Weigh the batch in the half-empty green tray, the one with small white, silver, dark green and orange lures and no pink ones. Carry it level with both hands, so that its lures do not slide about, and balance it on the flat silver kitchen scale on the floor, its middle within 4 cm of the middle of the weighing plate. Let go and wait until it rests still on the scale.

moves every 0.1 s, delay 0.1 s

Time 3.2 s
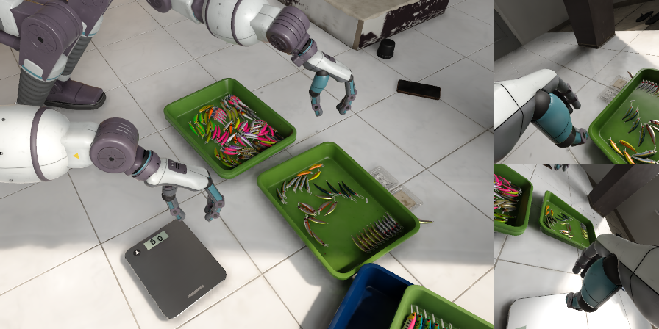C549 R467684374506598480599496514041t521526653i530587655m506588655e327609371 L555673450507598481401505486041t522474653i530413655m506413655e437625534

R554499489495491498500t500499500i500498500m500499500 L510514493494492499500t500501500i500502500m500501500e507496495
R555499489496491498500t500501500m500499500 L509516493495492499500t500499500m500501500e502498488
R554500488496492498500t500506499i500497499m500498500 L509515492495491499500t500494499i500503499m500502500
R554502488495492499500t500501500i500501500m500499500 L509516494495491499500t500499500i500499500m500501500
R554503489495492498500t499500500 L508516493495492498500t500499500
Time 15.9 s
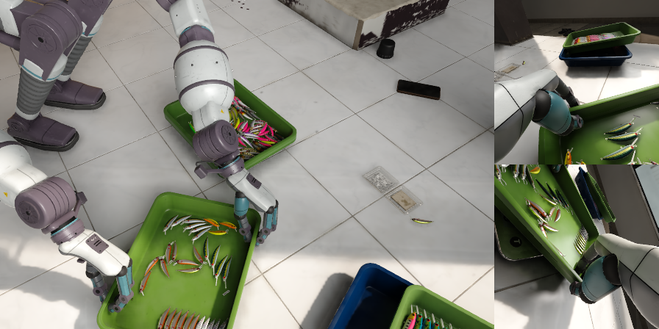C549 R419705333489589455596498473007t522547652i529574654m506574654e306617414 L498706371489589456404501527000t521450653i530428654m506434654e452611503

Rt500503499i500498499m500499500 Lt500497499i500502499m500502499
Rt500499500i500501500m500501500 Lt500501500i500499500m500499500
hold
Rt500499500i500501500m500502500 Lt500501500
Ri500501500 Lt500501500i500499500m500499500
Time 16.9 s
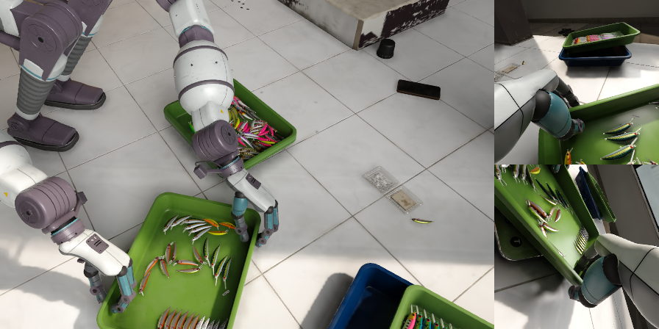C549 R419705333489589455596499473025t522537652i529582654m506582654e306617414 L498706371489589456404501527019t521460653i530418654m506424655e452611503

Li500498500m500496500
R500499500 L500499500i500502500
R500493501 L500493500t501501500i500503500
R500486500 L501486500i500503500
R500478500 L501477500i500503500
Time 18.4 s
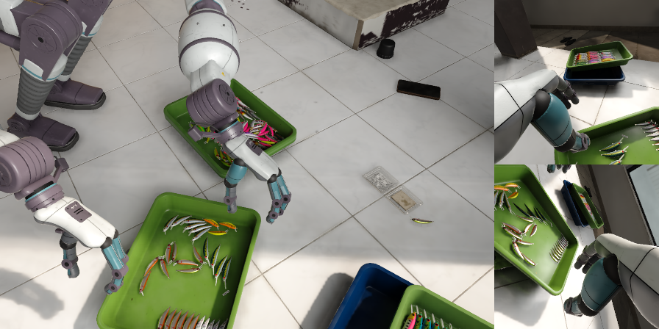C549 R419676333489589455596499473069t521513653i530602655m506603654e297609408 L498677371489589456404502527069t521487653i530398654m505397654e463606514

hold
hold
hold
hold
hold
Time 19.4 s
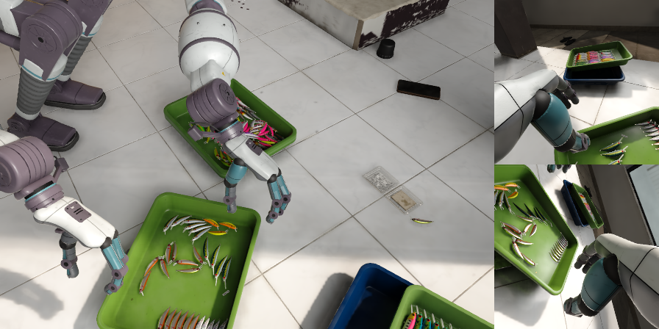C549 R419676333489589455596499473070t521513653i530603655m506603654e297609408 L498677371489589456404501527070t521487653i530397654m505397654e463606514

hold
hold
hold
hold
hold
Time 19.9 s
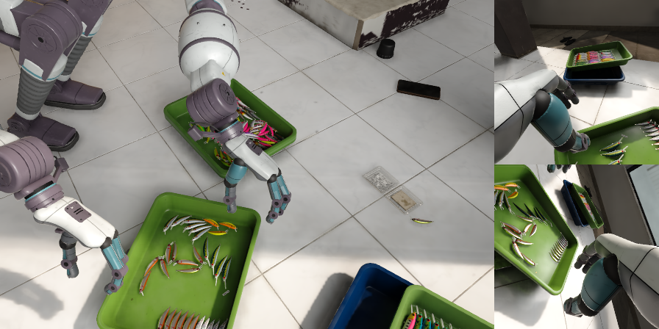C549 R419676333489589455596499473070t521513653i530603655m506603654e297609408 L498677371489589456404501527070t521487653i530397654m505397654e463606514

hold
hold
hold
hold
hold
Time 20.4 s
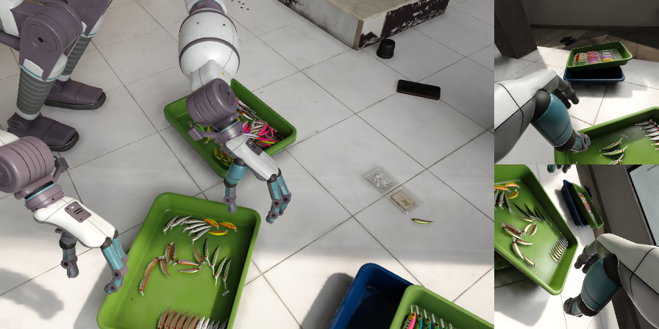C549 R419676333489589455596499473070t521513653i530603655m506603654e297609408 L498677371489589456404501527070t521487653i530397654m505397654e463606514

hold
hold
hold
hold
hold
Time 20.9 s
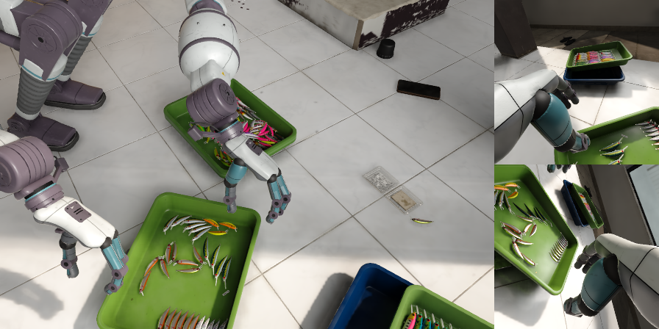C549 R419676333489589455596499473070t521513653i530603655m506603654e297609408 L498677371489589456404501527070t521487653i530397654m505397654e463606514

hold
hold
hold
hold
hold
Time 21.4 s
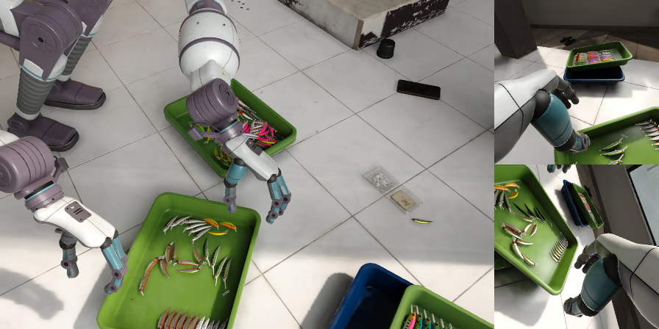C549 R419676333489589455596499473070t521513653i530603655m506603654e297609408 L498677371489589456404501527070t521487653i530397654m505397654e463606514

done
